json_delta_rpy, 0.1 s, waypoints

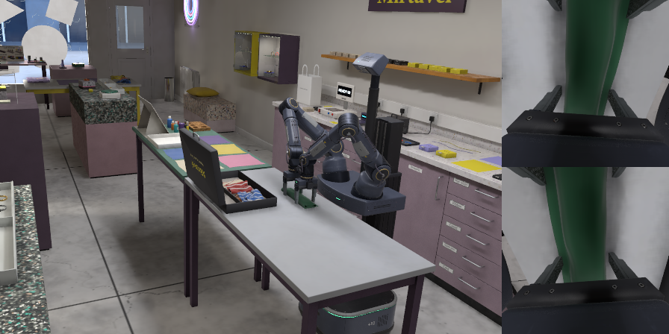R 362 -100 867, -1 0 -100, 100 -2 -1, 88. L 366 32 867, 0 0 -100, -100 2 0, 89. Base. Camera 1629 2017 1774, -41 -86 -30, -91 42 4

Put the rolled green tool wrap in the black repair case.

{"right": {"position": {"x": 0.2, "y": -0.2, "z": -2.8}, "rotation": {"roll": 0.0, "pitch": -0.1, "yaw": 0.0}, "grip": 0.81}, "left": {"position": {"x": -0.1, "y": 0.1, "z": -3.6}, "rotation": {"roll": 0.0, "pitch": -0.1, "yaw": 0.0}}, "base": {"forward": 0.1, "left": -0.5, "turn_left": 0.0}}
